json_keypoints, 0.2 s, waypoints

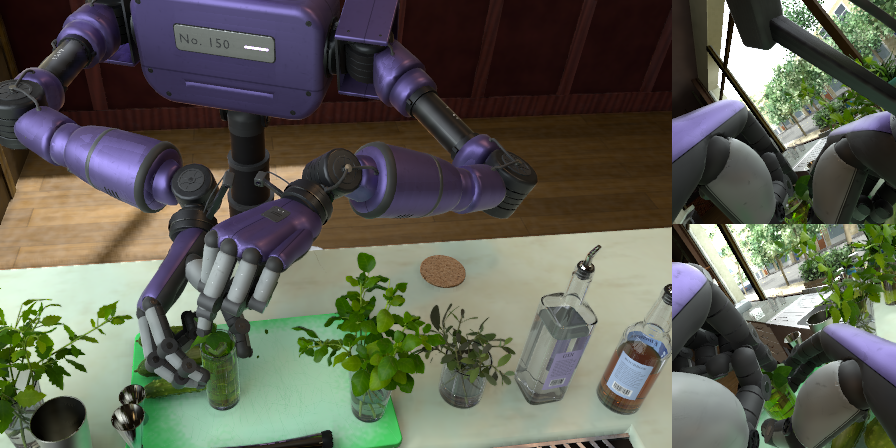R 949 275 111, 50 73 -47, 82 -57 0, 61, tips 27 38 218, 41 125 219, 11 126 219, -17 70 116, -37 68 105. L 948 264 194, 63 -23 -74, -70 26 -67, 0, tips 37 -76 141, 30 -81 217, 11 -76 130, -17 -70 116, -39 -68 104. Camera 1584 583 987, -75 -14 -64, -22 97 4
{"right": {"points": [888.4, 188.3, 166.9, 915.8, 298.4, 110.6, 981.9, 252.4, 110.5], "thumb": [26.5, 38.5, 217.6], "index": [41.5, 124.7, 219.3], "middle": [11.1, 125.8, 218.9], "ring": [-17.3, 70.4, 115.8], "little": [-37.4, 68.5, 104.6]}, "left": {"points": [872.5, 291.4, 283.0, 940.7, 266.3, 187.0, 954.6, 261.1, 200.3], "thumb": [37.1, -76.5, 140.8], "index": [30.5, -81.5, 217.1], "middle": [11.0, -76.4, 130.2], "ring": [-17.3, -70.1, 115.7], "little": [-39.2, -67.7, 104.3]}}

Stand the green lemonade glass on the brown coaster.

{"right": {"points": [888.3, 188.5, 167.0, 917.9, 297.0, 110.7, 979.4, 254.2, 110.6], "thumb": [26.5, 42.5, 217.6], "index": [41.5, 119.7, 219.3], "middle": [11.1, 126.8, 218.9], "ring": [-17.2, 70.4, 115.6], "little": [-37.0, 68.6, 104.4]}, "left": {"points": [872.1, 291.1, 282.8, 940.5, 266.3, 186.8, 954.5, 261.3, 200.2], "thumb": [37.0, -77.2, 140.8], "index": [29.6, -85.7, 218.9], "middle": [11.1, -76.2, 131.0], "ring": [-17.3, -70.1, 115.6], "little": [-39.2, -67.7, 104.2]}}
